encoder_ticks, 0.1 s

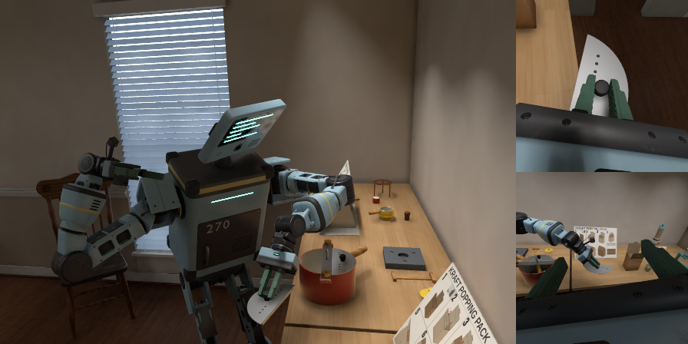R joints 60 63 50 140 -70 87 9, 257 -322 524, 81 58 -7, 57 -74 35, 110. L joints 115 15 -96 90 -101 38 23, 561 -114 214, 37 -65 -66, -87 -50 0, 21. Torso joints 466. Base. Camera 1435 -600 838, -84 46 -27, 49 87 -5
2729,2766,2614,3642,1255,3042,2151,110,3352,2220,951,3071,896,2483,2308,21,466,0,0,2048

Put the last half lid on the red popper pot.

2733,2773,2614,3646,1259,3038,2159,110,3354,2227,951,3082,890,2483,2317,0,466,-16,12,2066
